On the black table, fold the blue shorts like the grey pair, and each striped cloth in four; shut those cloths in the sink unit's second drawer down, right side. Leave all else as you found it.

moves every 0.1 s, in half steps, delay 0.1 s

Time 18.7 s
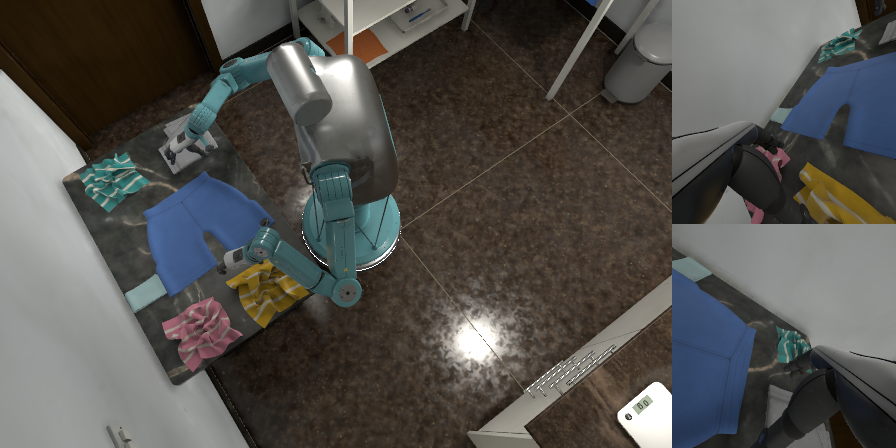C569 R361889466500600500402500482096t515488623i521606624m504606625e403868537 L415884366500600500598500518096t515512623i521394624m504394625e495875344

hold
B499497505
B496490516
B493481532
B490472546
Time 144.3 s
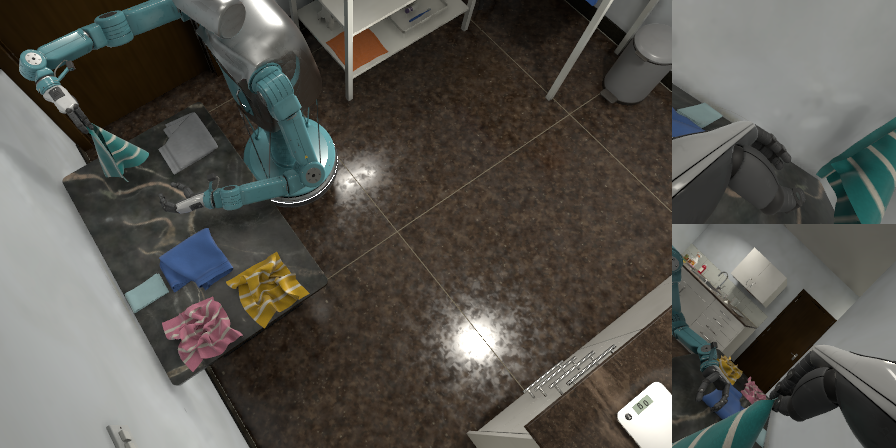C569 R305825458531586461554450433000t513541624i522547625m504548626e315817544 L348885432420514559559500581038t515480624i521427625m504426625e466892453

hold
hold
hold
hold
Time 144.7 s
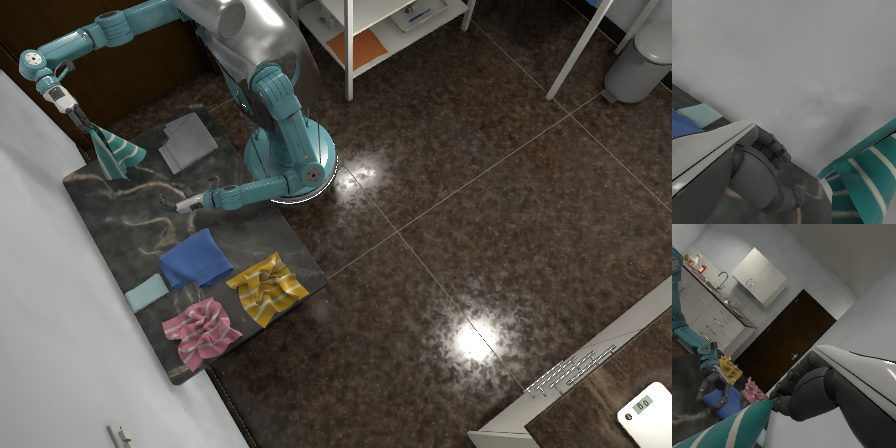C569 R305825458531586461554450433000t513541624i522547625m504548626e315817544 L348885432420514559559500581038t515480624i521427625m504426625e466892453

hold
hold
hold
hold
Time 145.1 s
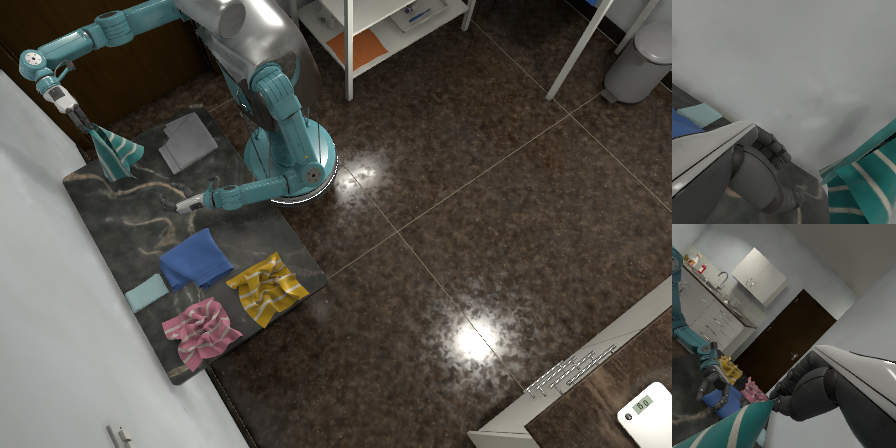C569 R305825458531586461554450432000t513541624i522547625m504548626e315817544 L348885432420514559559500581038t515480624i521427625m504426625e466892453

hold
hold
hold
hold
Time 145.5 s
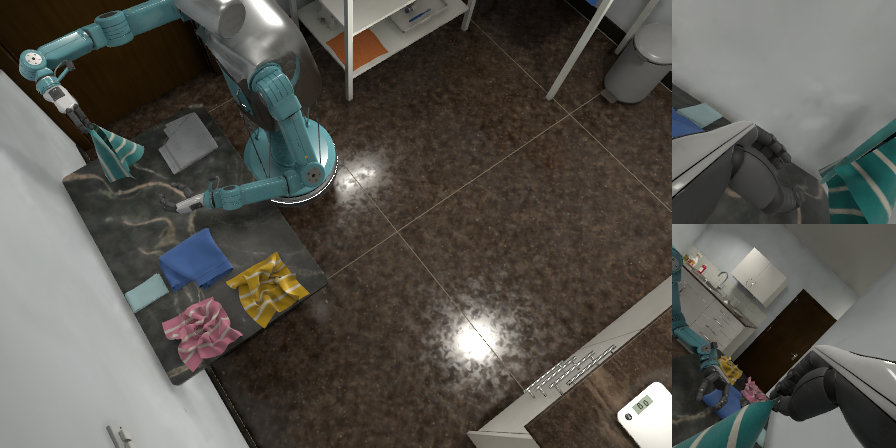C569 R305825458531586461554450432000t513541624i522547625m504548626e315817544 L348885432420514559559500581038t515480624i521427625m504426625e466892453

hold
hold
hold
hold
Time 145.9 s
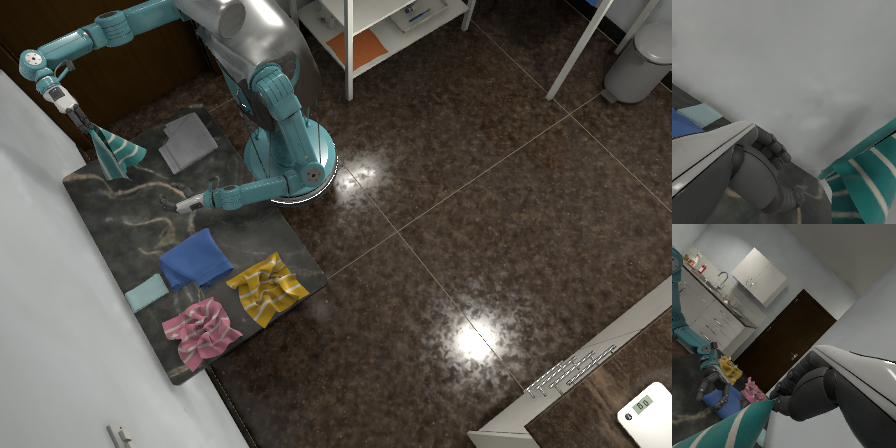C569 R305825458531586461554450432000t513541624i522547625m504548626e315817544 L348885432420514559559500581038t515480624i521427625m504426625e466892453

hold
hold
hold
hold
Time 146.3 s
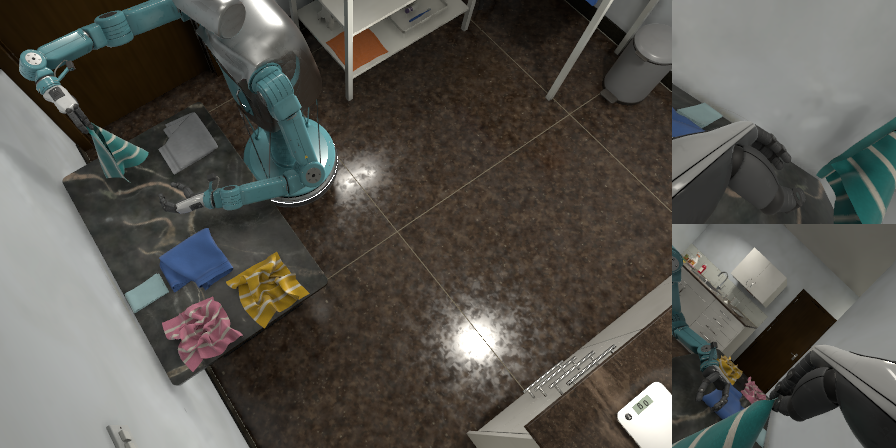C569 R305825458531586461554450432000t513541624i522547625m504548626e315817544 L348885432420514559559500581038t515480624i521427625m504426625e466892453

hold
L486500498
L474500495
L469500496501500502500
L468500497
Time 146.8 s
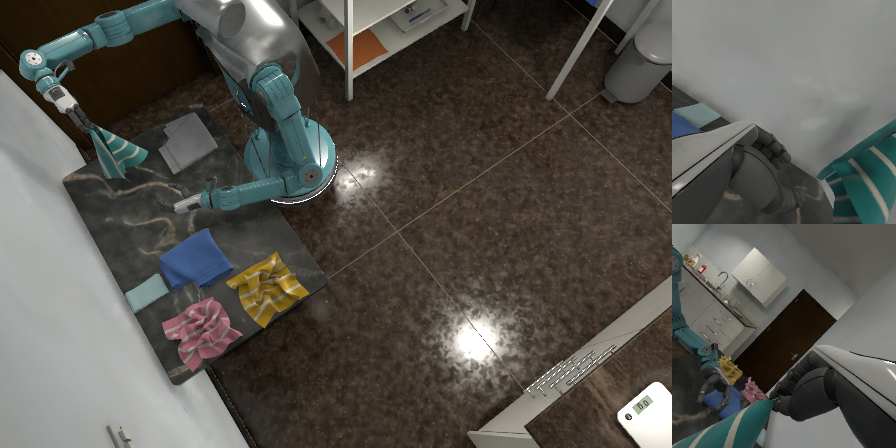C569 R305825458531586461554450432000t513541624i522547625m504548626e315817544 L346885432420514559559500580038t515480624i521427625m504426625e464892452

R500500500 L463500498
L460500498
L458500502501502502500
L455500504
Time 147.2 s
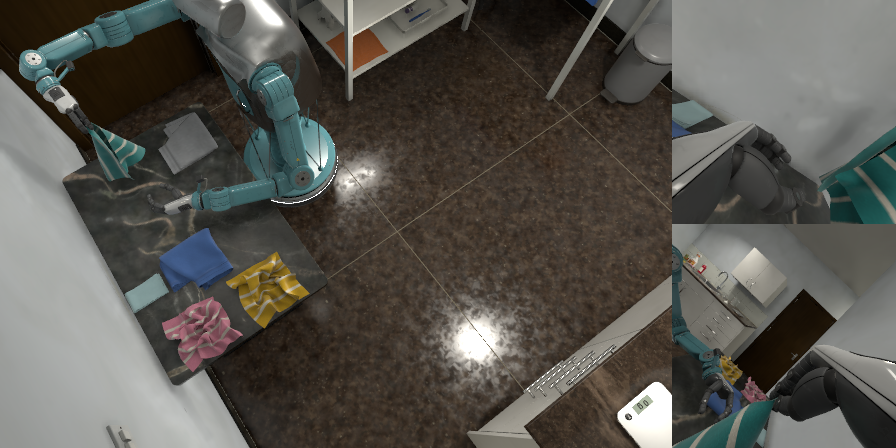C569 R305825458531587461554450432000t513541624i522547625m504548626e315817544 L338885431420513559559500580038t515480624i521427625m504426625e456893451

L452500507
L452500510503500500500
L453500511
L454502513501500502500
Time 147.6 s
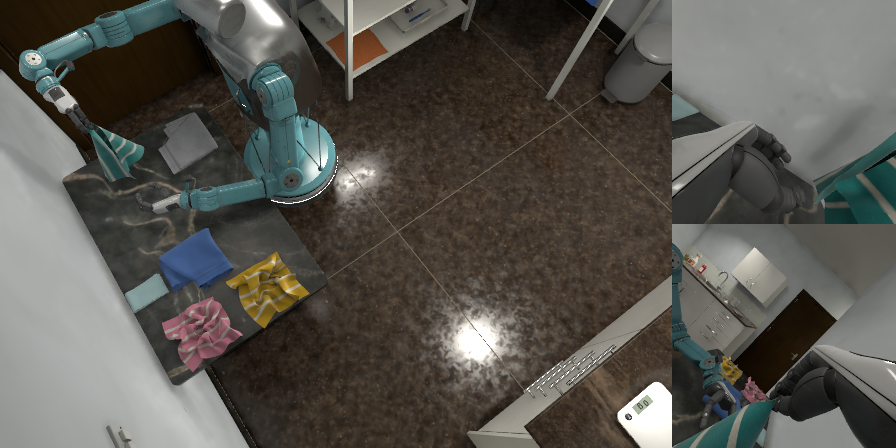C569 R305825458531587461554450432000t513541624i522547625m504548626e315817544 L328885433421511560560500580038t515480624i521427625m504426625e446895451

L455502517
L458502520
L461504525
L464506528
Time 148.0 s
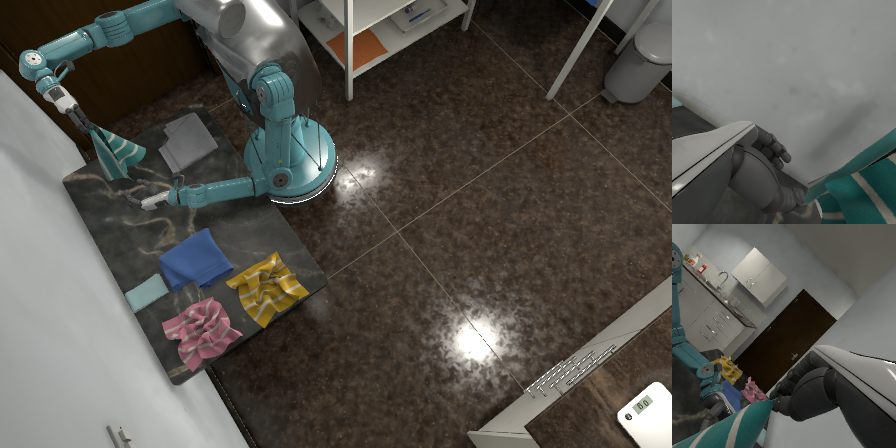C569 R305825458531587461554450432000t513541624i522547625m504548626e315817544 L318885437421510560561500580038t515480624i521427625m504426625e437895453

L465506527
L470504526
L473504521
L475504520
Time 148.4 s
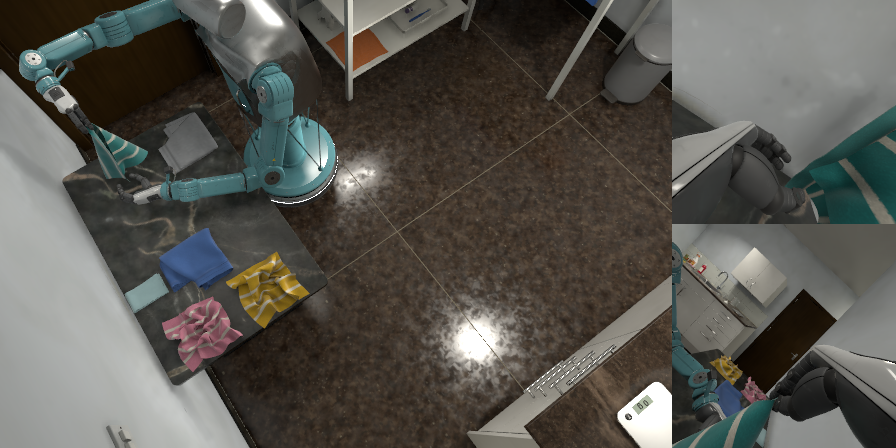C569 R305825458531587461554450432000t513541624i522547625m504548626e315817544 L310886443421510560561500580038t515480624i521427625m504426625e430897456

L476502518
L479502516
L489502509
hold
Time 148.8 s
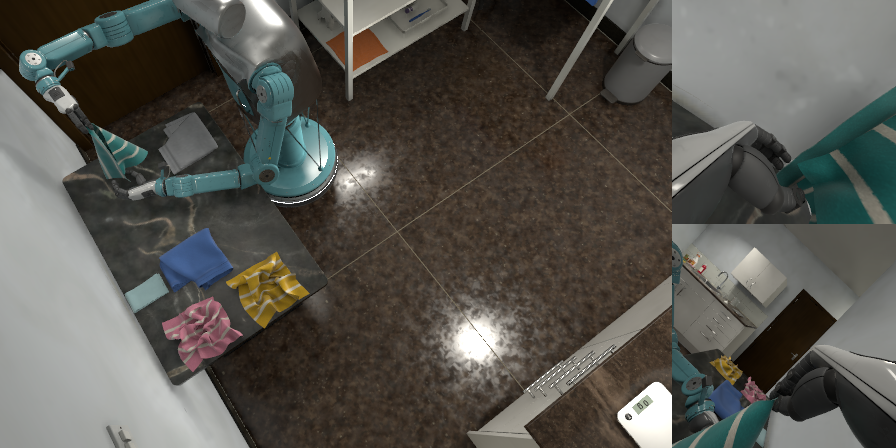C569 R305825458531586461554450432000t513541624i522547625m504548626e315817544 L305887446421510560560500580038t515480624i521427625m504426625e426897459

hold
hold
hold
hold
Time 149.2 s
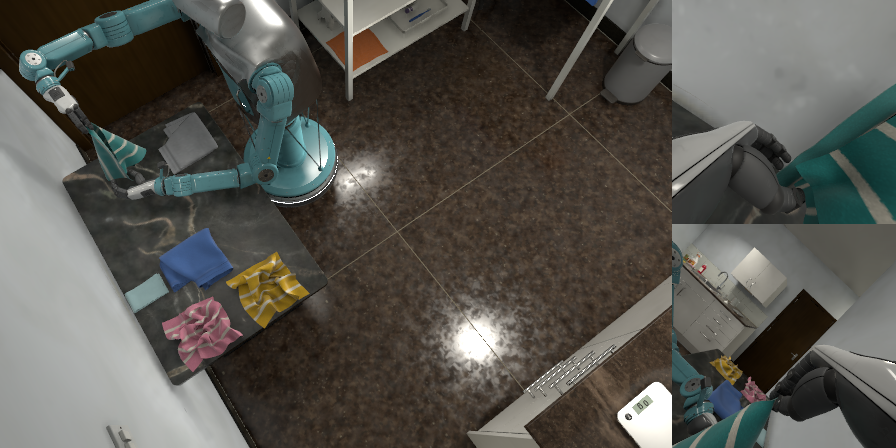C569 R305825458531586461554450433000t513541624i522547625m504548626e315817544 L305887447421510560560500580038t515480624i521427625m504426625e425897460

hold
hold
hold
hold
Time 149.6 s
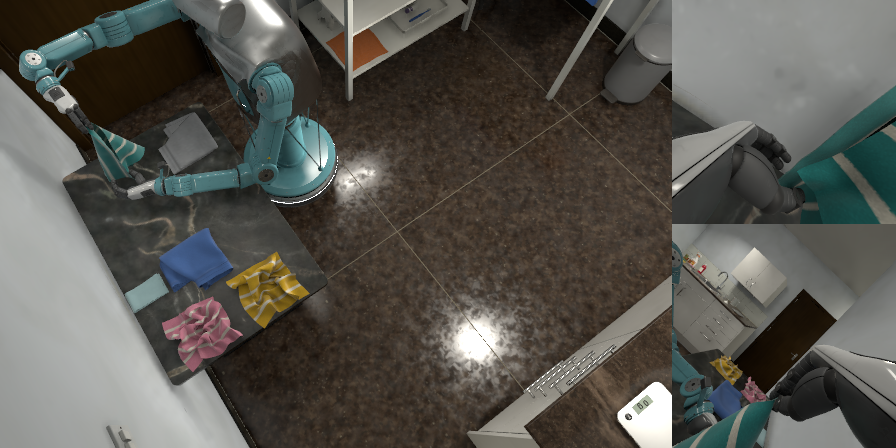C569 R305825458531586461554450432000t513541624i522547625m504548626e315817544 L305887447421510560560500580038t515480624i521427625m504426625e425897460

hold
Lt500498500i500502500m500502500
L501500502t500495500i500505500m500505500
L502500503i500505500m500505500
L502500503t500495500i500505500m500505500
L502500503t500496500i500505500m500505500
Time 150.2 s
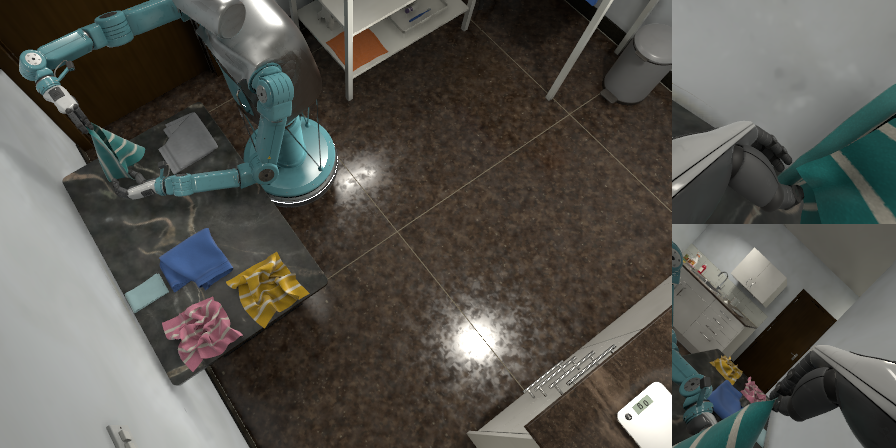C569 R305825458531586461554450433000t513541624i522547625m504548626e315817544 L305887447421510560560500580030t515476624i521431625m504431626e425897460

Lt500496500i500505500m500505500
L502500503t500495500i500505500m500506500
L502500503t500495500i500506500m500506500
L502500503t500495500i500506500m500506500
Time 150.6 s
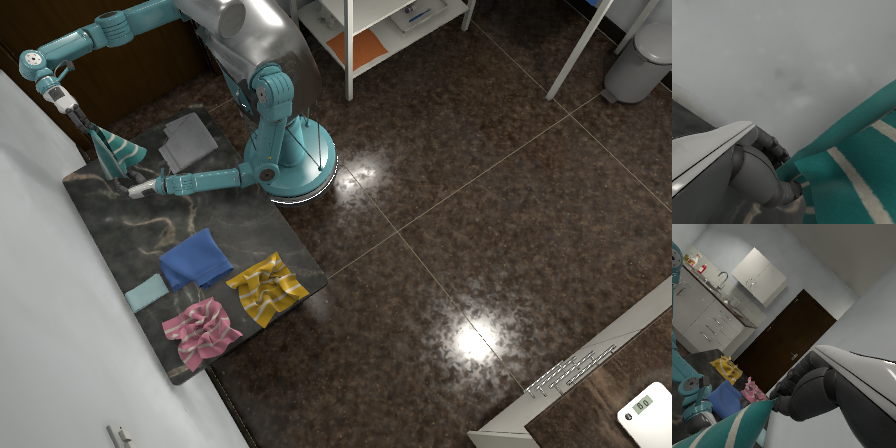C569 R305825458531586461554450433000t513541624i522547625m504548626e315817544 L306887448421510560560500580019t515471625i521437626m504437626e426898460

Lt500495500i500506500m500506500
L501500504t500495500i500506500m500506500
Lt500495500i500506500m500506500
L502500503t500495500i500506500m500506500
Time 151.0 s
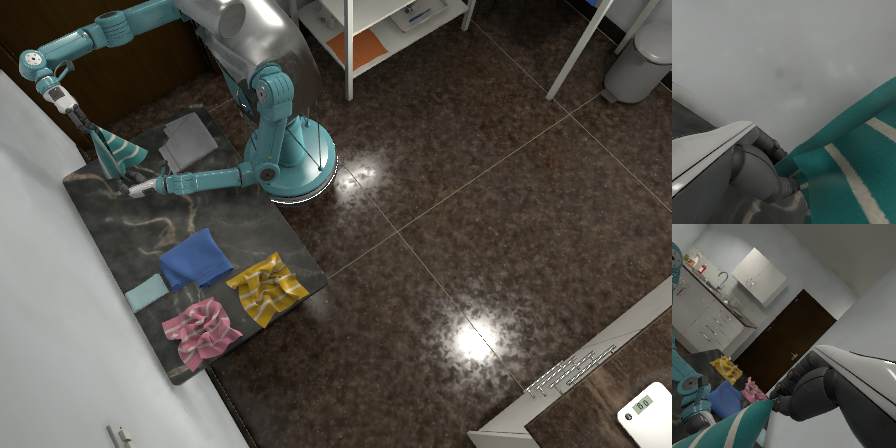C569 R305825458531586461554450432000t513541624i522547625m504548626e315817544 L306887449421510560560500580006t515465625i521444626m504444626e426898461

Lt500495500i500506500m500506500
L502500503t500495500i500507499m500506500
L502500503t500494500m500505499
Lt500492499
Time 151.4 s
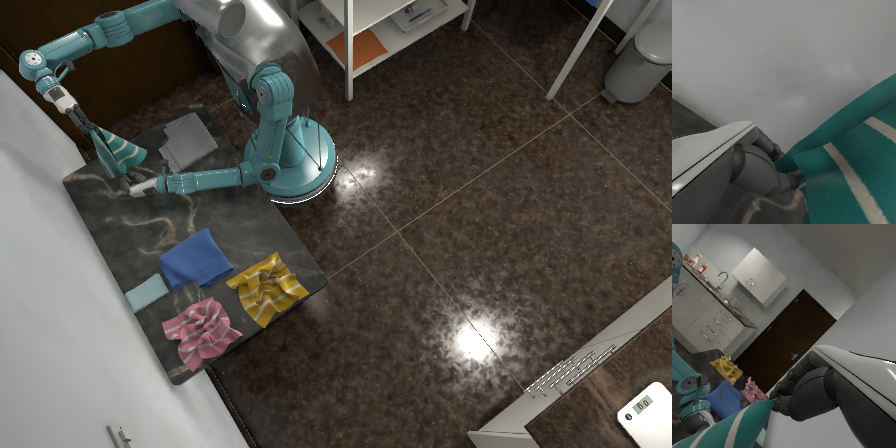C569 R305825458531586461554450433000t513541624i522547625m504548626e315817544 L307887449421510560560500580000t515462625i522449626m504451626e427898461

Lt501493497i499505498
Lt501489496i499508497m501504497
Lt501485495i498510496m501506497
Lt501485495
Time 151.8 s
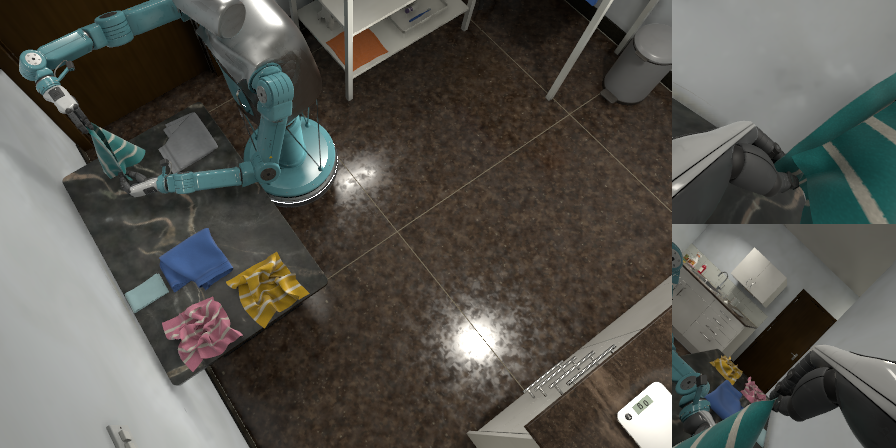C569 R305825458531586461554450432000t513541624i522547625m504548626e315817544 L307887449421510560560500580000t515462625i522450625m504451626e427898461

hold
hold
hold
hold
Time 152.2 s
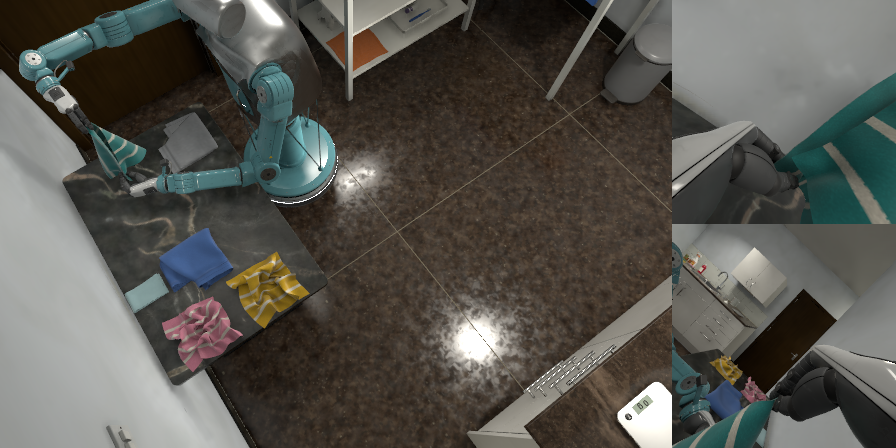C569 R305825458531586461554450433000t513541624i522547625m504548626e315817544 L307887449421510560560500580000t515462625i520450625m504451626e427898461

hold
hold
hold
hold
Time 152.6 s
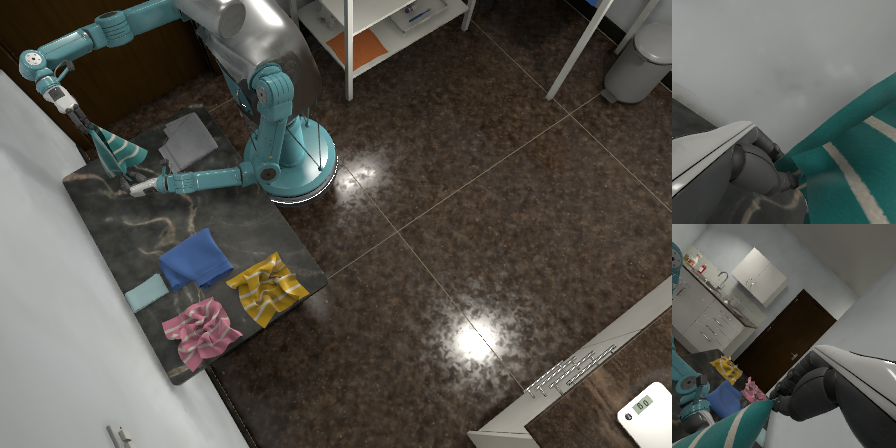C569 R305825458531586461554450432000t513541624i522547625m504548626e315817544 L307887449421510560560500580000t515462625i520450625m504451626e427898461

hold
hold
hold
hold
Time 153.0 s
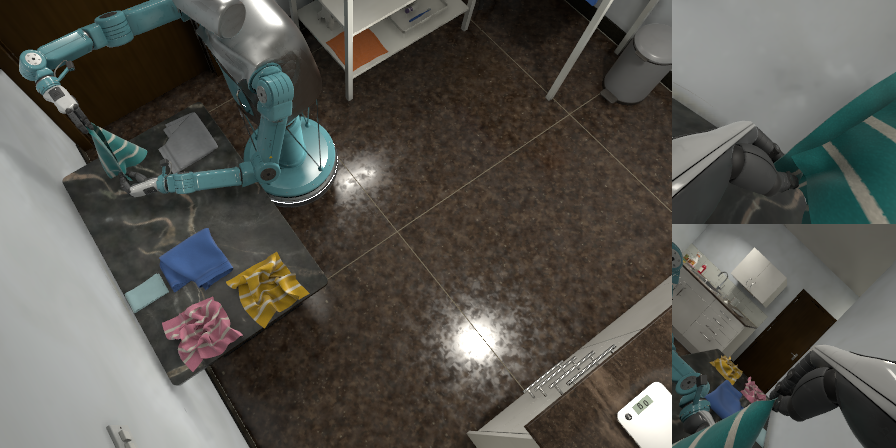C569 R305825458531586461554450433000t513541624i522547625m504548626e315817544 L307887449421510560560500580000t515462625i520450625m504451626e427898461

hold
hold
hold
hold
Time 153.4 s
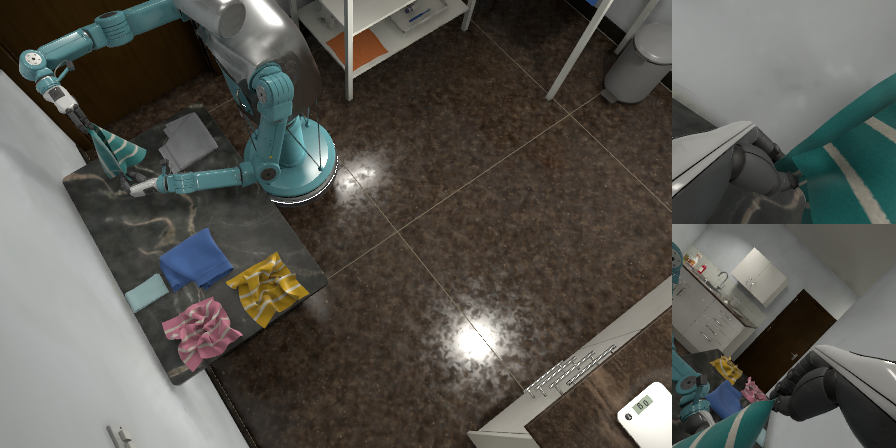C569 R305825458531586461554450432000t513541624i522547625m504548626e315817544 L307887449421510560560500580000t515462625i520450625m504451626e427898461

hold
R497502502500502500500 L504490495495502496500
R495504504500504500500 L507478487488502494500
R494504505500504500500 L509474483485502494500
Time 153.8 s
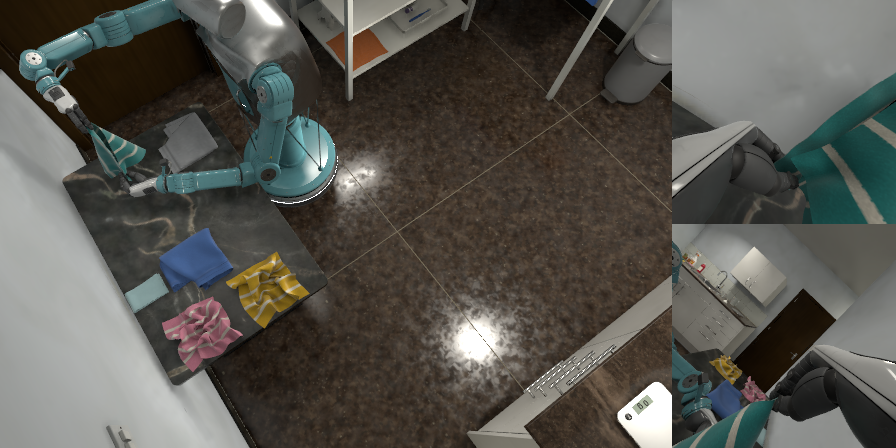C569 R305825458531587460553450432000t513541624i522547625m504548626e314817545 L307886448421513560561501579000t515462625i520450625m504451626e427898461

R495504506501504502500 L509476483485504491500
R492506506501506502500 L511478481484504489500
R491504507500506500500 L513480477481504489500
R489504509500506500500 L516482475480504490500
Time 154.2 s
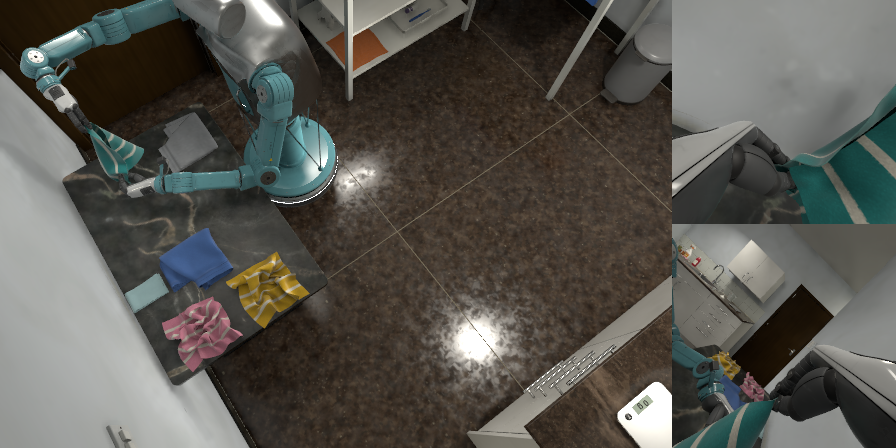C569 R303826459529587460551451430000t513541624i522547625m504548626e311819549 L310881444424526560563506577000t515461625i520450625m504451626e427895456

R489504509502508499500 L518484474479504489500
R489504509502508499500 L518482471476504488500
R486504511500508500500 L517480469475506487500
R487504513501508502500e485500529 L517476469473506485500
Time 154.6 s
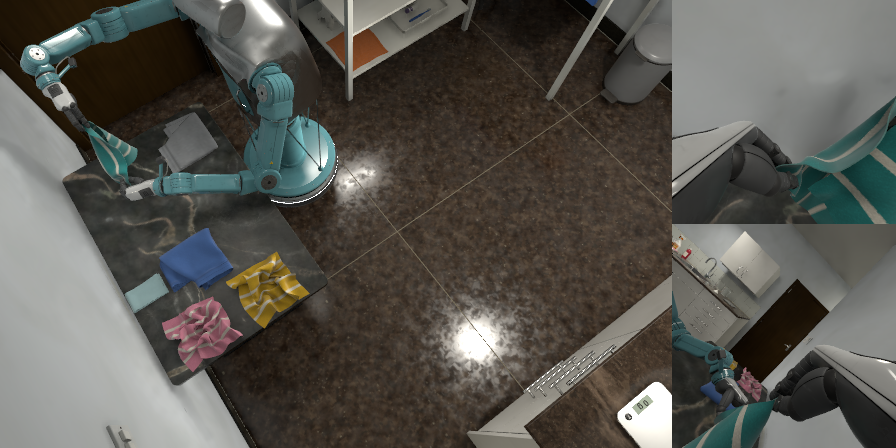C569 R300827461527587459547451426000t513541624i522547625m504548626e308821553 L313878438429542556566514574000t514461625i520450625m504451626e429891448

R487506513501510502500 L518470471472506484500
R484506512500510500500 L518464474469506483500
R484508512500510500500 L515460473469506483500
R484506512501510502500 L513456475469508483500
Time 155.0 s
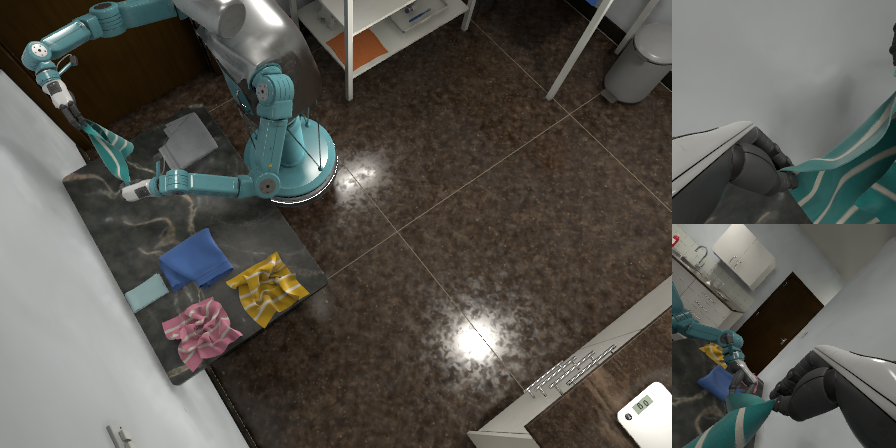C569 R297828464523588458542452423000t513541624i522547625m504548626e305822559 L317872432437561548572521567000t514461625i520450625m504451626e429883439

R484508512501510502500 L513454477469508483500
R484510512502510499500 L509452483469506483500
R484512512502510499500 L506452488469506483500
R483510514501510502500 L504450489472506484500
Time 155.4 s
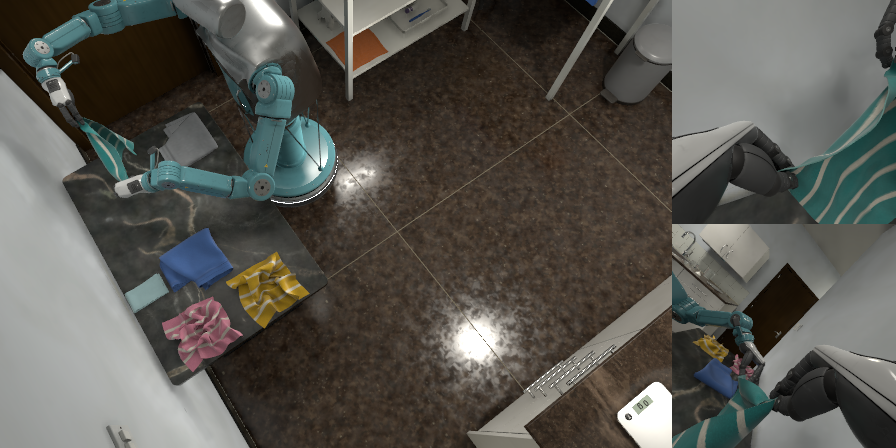C569 R294830466520588457536452420000t513541624i522548625m504548626e302824564 L320863427448578535578526557000t514461625i520450625m504451626e426872431

R484510512501510502500 L503450490472506484500
R486510511500510500500 L502452493472506484500
R487512510500510500500 L500456497473506485500
R487512510501508502500 L497460500476504488500
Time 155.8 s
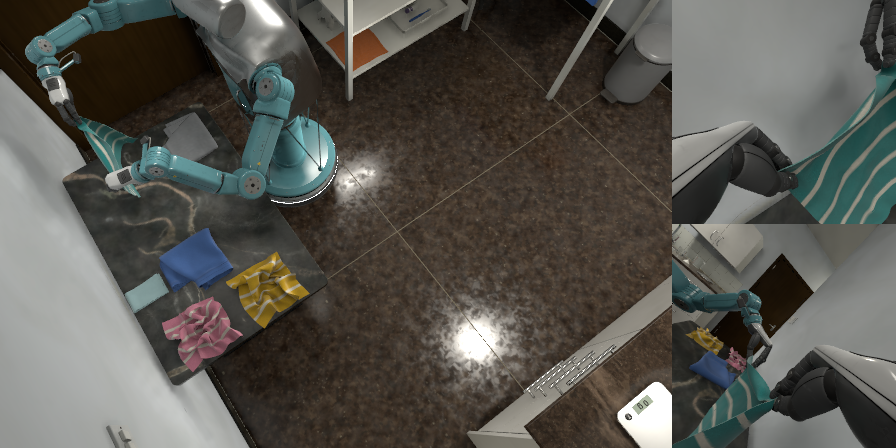C569 R290833469516588456530453417000t513541624i522548625m504548626e301826569 L321853424460590519583527548000t514461625i520450625m504451626e421861427

R489514509503506500500 L497464502479504489500
R489516509502506499500 L496468505479504489500
R491516507500508500500 L494472505479504489500
R492514509501506502500 L492476506481504489500
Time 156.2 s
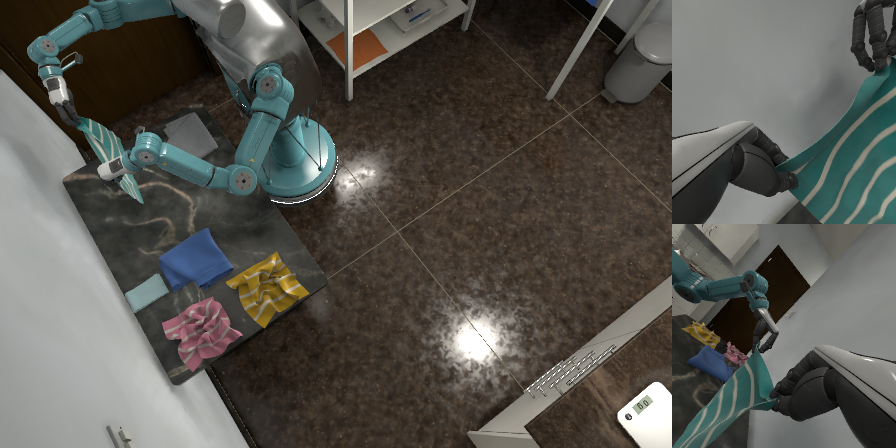C569 R288836471514589456525454415000t513541624i522548625m504548626e300827573 L321846424468595504587528541000t514461625i520450625m504451626e415853426

R492514509501506502500 L493476508484504489500
R492514506500506500500 L493478508485504491500
R492514506500504500500 L493482508485502494500
L495488504492502496500
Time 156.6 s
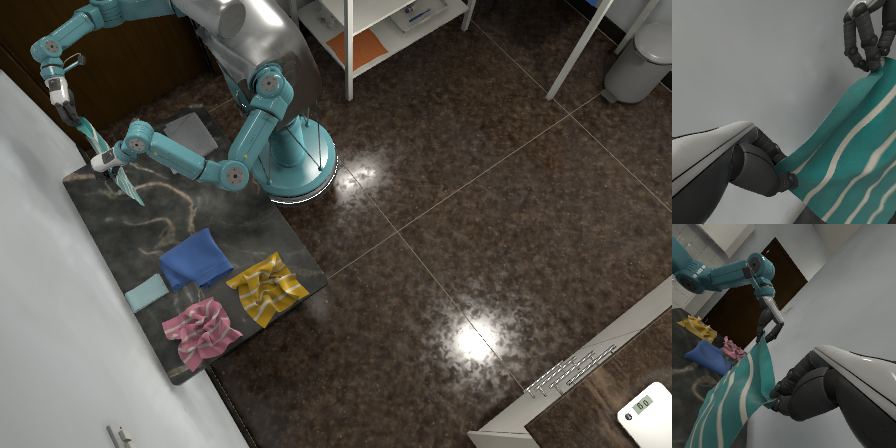C569 R286839472511589456522454414000t513541624i522548625m504548626e299829576 L319841426475597493590526535000t514461625i520450625m504451626e410846426

R497502500500502500500
R499500498 L500500500500500500500
R500500500
hold
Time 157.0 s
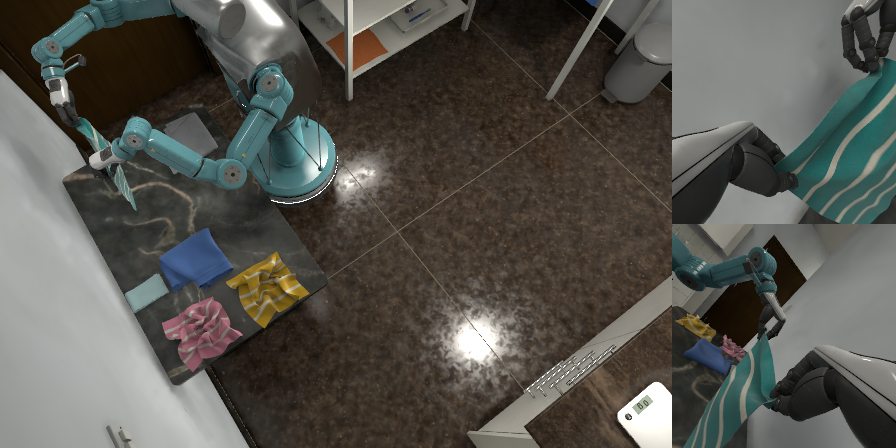C569 R285840473511589456521454413000t513541624i522548625m504548626e299829577 L319840426476597491590526534000t514461625i520450625m504451626e409844427

hold
hold
hold
hold
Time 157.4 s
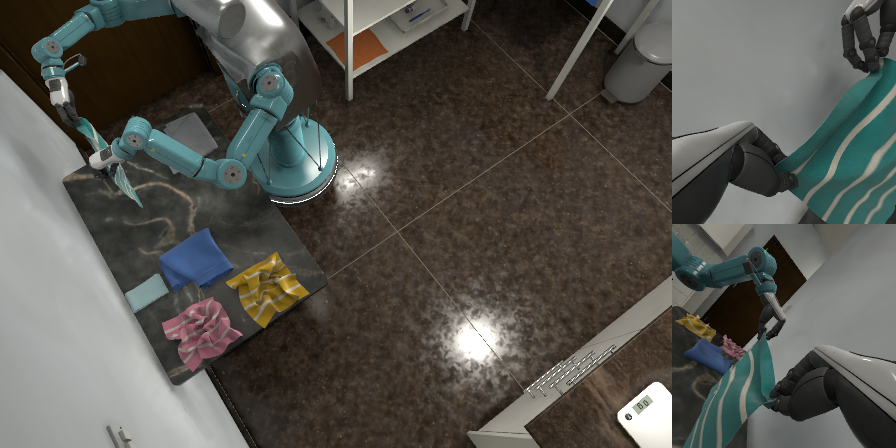C569 R285840473511589456521454413000t513541624i522548625m504548626e299829577 L319840426476597491590526534000t514461625i520450625m504451626e409844427

hold
hold
hold
hold
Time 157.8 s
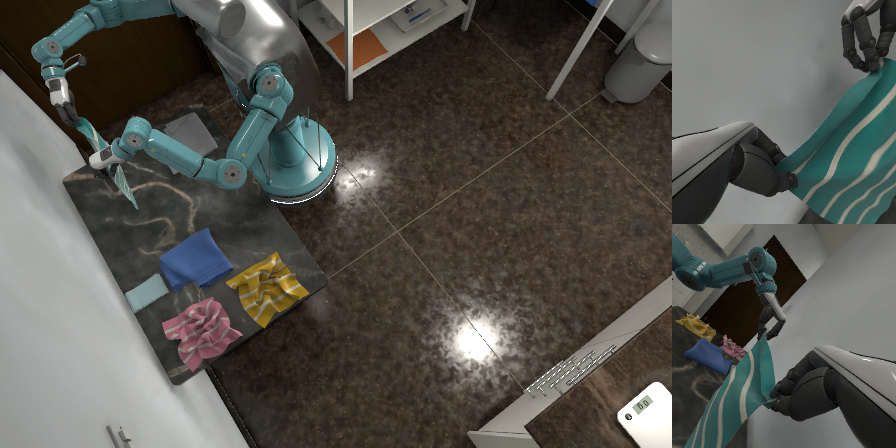C569 R285840473511589456521454413000t513541624i522548625m504548626e299829577 L319840426476597491590526534000t514461625i520450625m504451626e409844427

hold
hold
hold
hold
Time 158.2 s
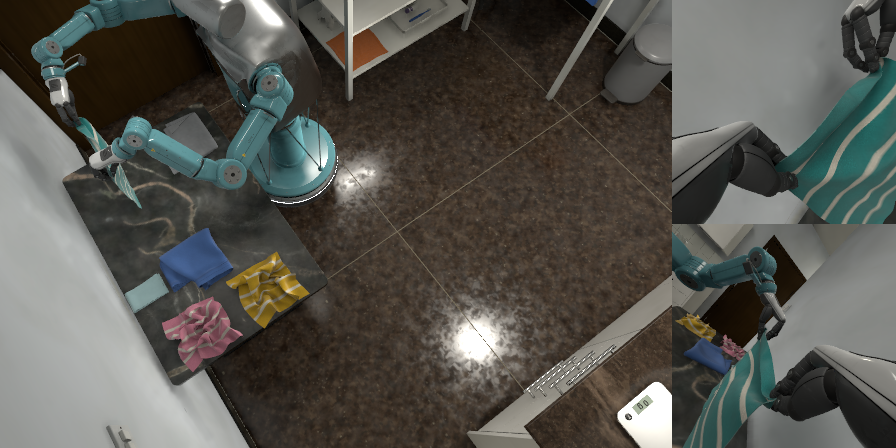C569 R285840473511589456521454413000t513541624i522548625m504548626e299829577 L319840426476597491590526534000t514461625i520450625m504451626e409844427

hold
hold
R492500496 L494500492
R483502491500502500500 L486502485500500497500
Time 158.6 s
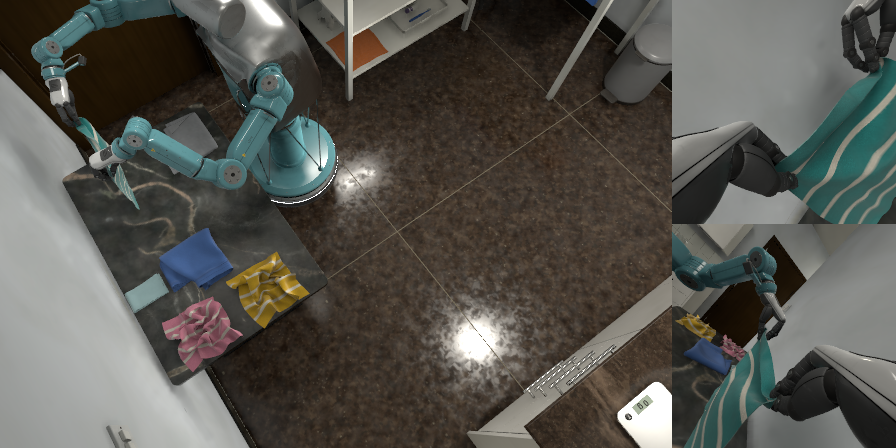C569 R285840473511589456521454413000t513541624i522548625m504548626e299829577 L319840426476597491590526534000t514461625i520450625m504451626e409844427

R480502488500504500500 L484504482
R481504489500506500500 L485504484500500497500
R483502491 L486504485500500497500
R483504488500504500500t503512496 L485506487500500497500
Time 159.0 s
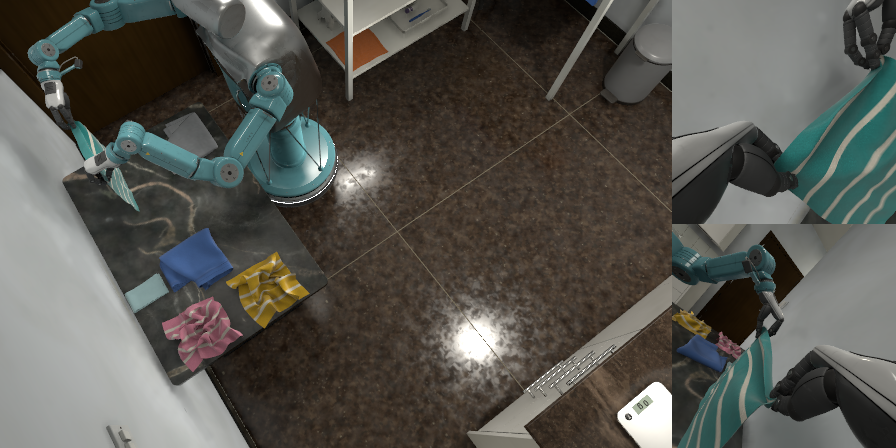C569 R281840470509589455518454413000t513541624i522548625m504548626e299829574 L316840422478597492591524534000t514461625i520450625m504451626e407843427

R483506488500506500500 L483508485500500497500
R483508488 L483510485500500497500
R481510489501504502500 L483512485
R482514486 L482516486
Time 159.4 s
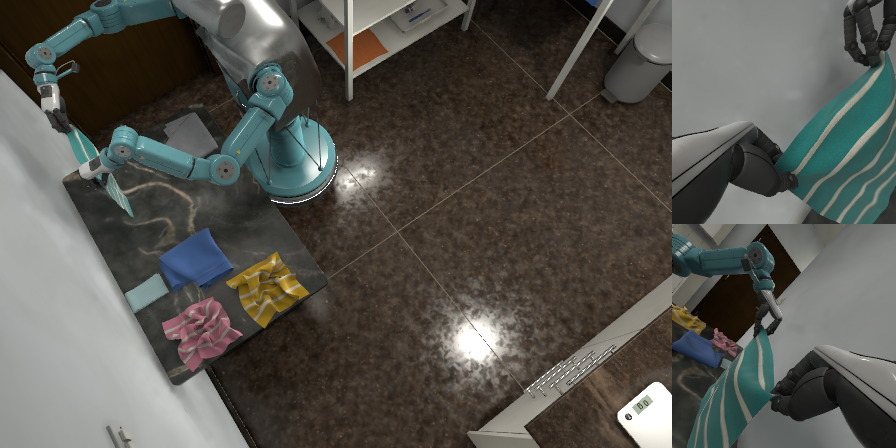C569 R277841468508589455516454412000t513541624i522549625m504548626e300829570 L312842419480598492591521534000t514461625i520450625m504451626e404842429

R483520488 L483520488500500500500
R487526490 L487526490
R496526498e500508500 L496526498
R506528505e494510518 L506528505
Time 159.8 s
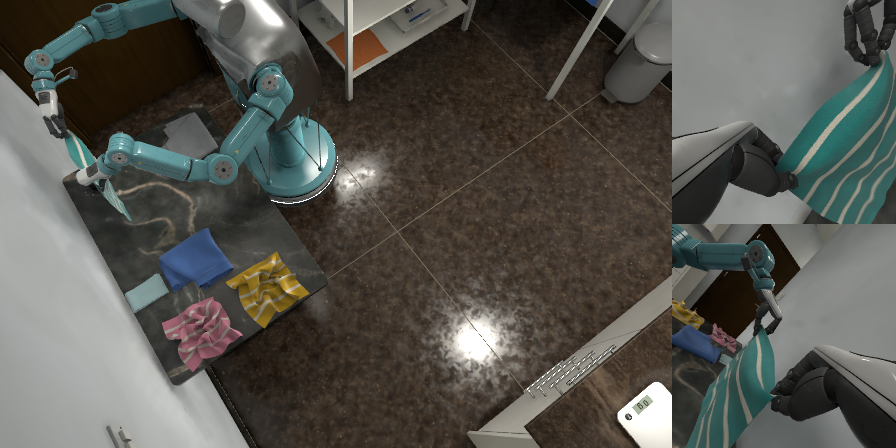C569 R274846465507589455515455412000t513541624i522549625m504548626e302831565 L309847417480598492592521534000t514461625i520450625m504451626e402843430

R515528513 L516528511
R521530514 L521530514
R522528516 L522528516502500499500
R522530518 L522528516
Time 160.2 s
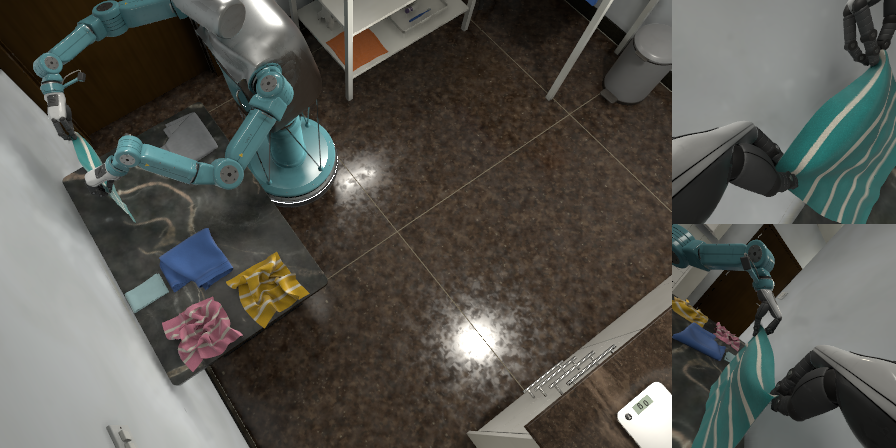C569 R278852468507589455515455412000t513541624i522549625m504548626e300834571 L312854419480598492591521534000t514461625i520450625m504451626e406848429

R522528518 L524528517
R524528517500500497500 L524530517
R525528516 L524528517e528518491
R524528517 L525528519
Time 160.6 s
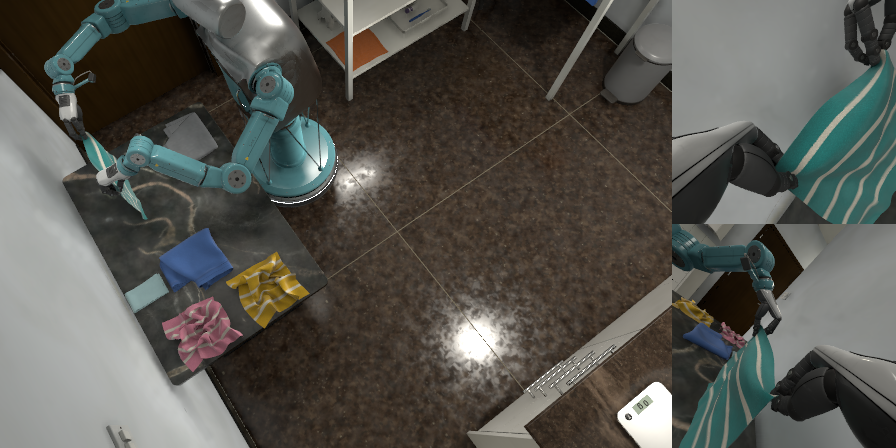C569 R283858472508589455514455412000t513541624i522549625m504548626e299838578 L317860423480598492591521534000t514461625i520450625m504451626e411853428

R525526519 L525528519
R525526519500498500500 L526528518
R525526519e499504528 L526526518
R524526517 L524526517
